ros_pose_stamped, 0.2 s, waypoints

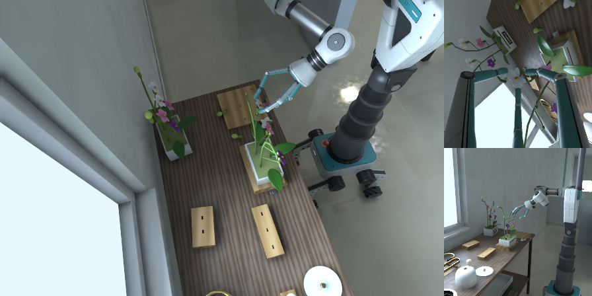R 500 75 279, 76 6 -65, -38 86 -36, 48, tips 0 -33 199, 22 12 199, -29 17 199. Base. Camera 658 635 1079, 0 -48 -88, -98 18 -10
pose: {position: {x: 0.5001, y: 0.0754, z: 0.2787}, orientation: {x: -0.255, y: 0.871, z: -0.084, w: 0.410}}
gripper: {position: 0.0478}
thumb: {thumb_x: 0.0000, thumb_y: -0.0328, thumb_z: 0.1992}
index: {index_x: 0.0216, index_y: 0.0122, index_z: 0.1994}
middle: {middle_x: -0.0287, middle_y: 0.0168, middle_z: 0.1992}
base: {forward: 0.0000, left: 0.0000, turn_left: 0.000}

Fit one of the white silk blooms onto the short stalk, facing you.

pose: {position: {x: 0.5020, y: 0.0762, z: 0.2756}, orientation: {x: -0.255, y: 0.871, z: -0.084, w: 0.411}}
gripper: {position: 0.0327}
thumb: {thumb_x: 0.0000, thumb_y: -0.0308, thumb_z: 0.1993}
index: {index_x: 0.0196, index_y: 0.0110, index_z: 0.1987}
middle: {middle_x: -0.0257, middle_y: 0.0146, middle_z: 0.1986}
base: {forward: -0.0001, left: 0.0000, turn_left: 0.000}
